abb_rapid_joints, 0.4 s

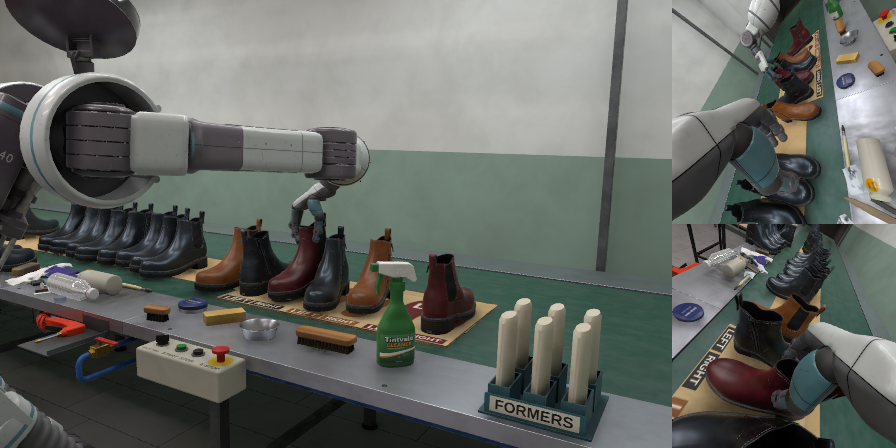R joints 115 16 -93 61 117 -72 -54, 824 60 919, -11 -15 -98, -10 99 -13, 41, tips 22 28 153, 31 88 154, 6 91 154. L joints 117 116 -81 128 108 -57 -44, 445 538 1062, 20 17 -96, -67 74 -1, 60, tips 21 -17 153, 30 -98 155, 6 -98 154. Torso joints 422. Base. Camera -403 -1236 1253, 71 68 -16, 69 -72 1
T_ROB_R: MoveAbsJ [114.9,15.6,-93.1,60.6,116.6,-71.8,-53.5], vmax, fine, tool0;
T_ROB_R: g_MoveTo 41.4;
T_ROB_R: Set_thumb [21.9,27.8,152.7];
T_ROB_R: Set_index [30.6,88.2,153.9];
T_ROB_R: Set_middle [5.5,91.0,153.9];
T_ROB_L: MoveAbsJ [116.8,115.8,-80.8,127.6,107.9,-57.3,-43.9], vmax, fine, tool0;
T_ROB_L: g_MoveTo 60.3;
T_ROB_L: Set_thumb [21.4,-17.5,153.1];
T_ROB_L: Set_index [29.6,-98.0,154.8];
T_ROB_L: Set_middle [5.8,-98.4,154.3];
Set_torso [422.3];
Set_base [0.0,0.0,0.0];

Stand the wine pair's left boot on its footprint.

T_ROB_R: MoveAbsJ [120.1,12.9,-89.1,53.8,124.5,-84.8,-50.6], vmax, fine, tool0;
T_ROB_R: g_MoveTo 26.4;
T_ROB_R: Set_thumb [24.4,58.4,143.6];
T_ROB_R: Set_index [29.8,68.0,148.1];
T_ROB_R: Set_middle [6.0,79.1,150.7];
T_ROB_L: MoveAbsJ [116.7,115.8,-81.1,127.7,107.8,-57.1,-43.9], vmax, fine, tool0;
T_ROB_L: g_MoveTo 60.1;
T_ROB_L: Set_thumb [21.3,-17.3,153.2];
T_ROB_L: Set_index [29.5,-97.7,154.9];
T_ROB_L: Set_middle [5.9,-98.4,154.0];
Set_torso [423.9];
Set_base [-0.2,0.1,0.0];
